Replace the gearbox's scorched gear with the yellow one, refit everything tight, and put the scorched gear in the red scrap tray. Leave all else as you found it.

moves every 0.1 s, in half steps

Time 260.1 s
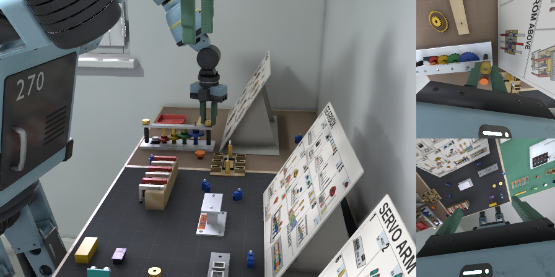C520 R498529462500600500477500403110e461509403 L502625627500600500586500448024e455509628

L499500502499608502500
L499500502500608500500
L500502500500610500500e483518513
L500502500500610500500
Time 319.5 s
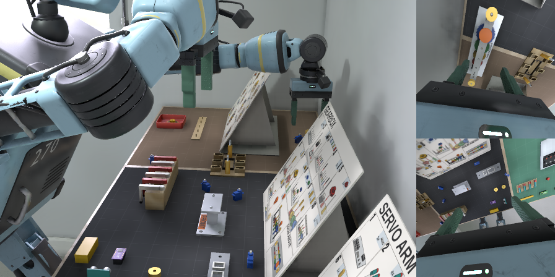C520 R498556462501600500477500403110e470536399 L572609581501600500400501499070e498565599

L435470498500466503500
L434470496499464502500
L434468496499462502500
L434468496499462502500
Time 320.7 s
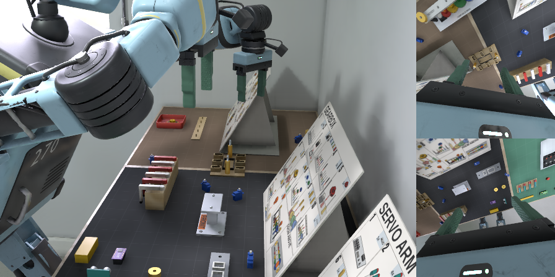C520 R498556462501600500477500403110e470536399 L531589579500600500429500429070e474561624

L490494497500494500500
hold
L500500500
hold
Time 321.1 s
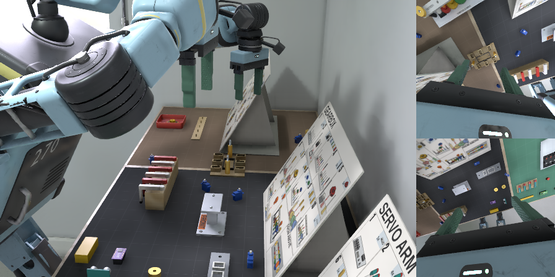C520 R498556462501600500477500403110e470536399 L530589579500600500431500428070e473561624

hold
hold
hold
hold
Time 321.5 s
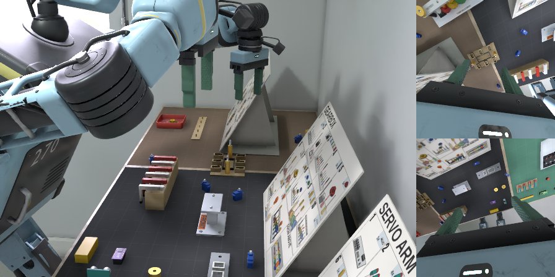C520 R498556462501600500477500403110e470536399 L530589579500600500431500428070e473561624

hold
hold
hold
hold
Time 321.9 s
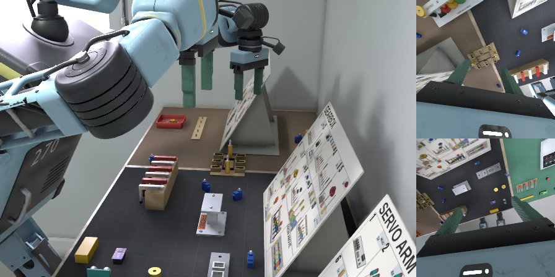C520 R498556462501600500477500403110e470536399 L530589579500600500431500428070e473561624

done
